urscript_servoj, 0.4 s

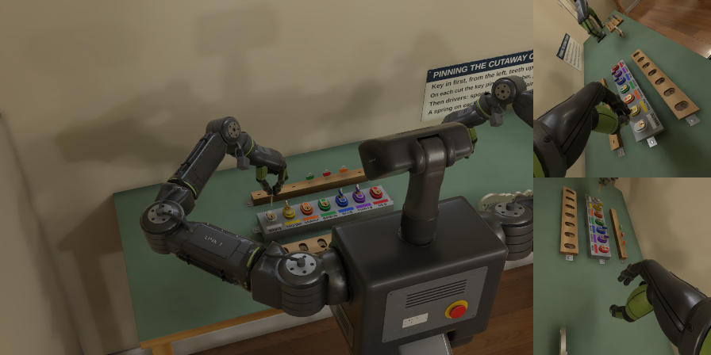R joints 79 76 -62 100 109 -76 -31, 446 -344 957, -1 -1 -100, 58 81 -1, 50, tips 15 14 124, 24 79 125, 6 79 125, -10 40 66, -21 39 60. L joints 90 46 -80 89 118 -74 -49, 482 142 935, -1 -2 -100, 1 100 -2, 0, tips 15 -39 124, 24 -52 126, 6 -53 125, -10 -43 56, -22 -42 51. Torso joints 317. Base. Camera -745 488 1998, 75 -20 -63, -29 -96 -4
servoj([1.3811, 1.3345, -1.0846, 1.7382, 1.9018, -1.3307, -0.5439]) # right
rq_move(122) # right
set_thumb([0.015, 0.014, 0.124]) # right
set_index([0.024, 0.079, 0.125]) # right
set_middle([0.006, 0.079, 0.125]) # right
set_ring([-0.010, 0.040, 0.066]) # right
set_little([-0.021, 0.039, 0.060]) # right
servoj([1.5702, 0.8053, -1.3973, 1.5612, 2.0636, -1.2914, -0.8494]) # left
rq_move(255) # left
set_thumb([0.015, -0.039, 0.124]) # left
set_index([0.024, -0.052, 0.126]) # left
set_middle([0.006, -0.053, 0.125]) # left
set_ring([-0.010, -0.043, 0.056]) # left
set_little([-0.022, -0.042, 0.051]) # left
set_torso([0.317])
set_base([0.000, 0.000, 0.0000])

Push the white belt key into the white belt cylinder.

set_index([0.024, 0.080, 0.125]) # right
servoj([1.5529, 0.8163, -1.3917, 1.5657, 2.0680, -1.2751, -0.8523]) # left
set_thumb([0.017, -0.056, 0.117]) # left
set_index([0.021, -0.041, 0.121]) # left
set_middle([0.006, -0.045, 0.121]) # left
set_base([0.000, 0.000, -0.0001])
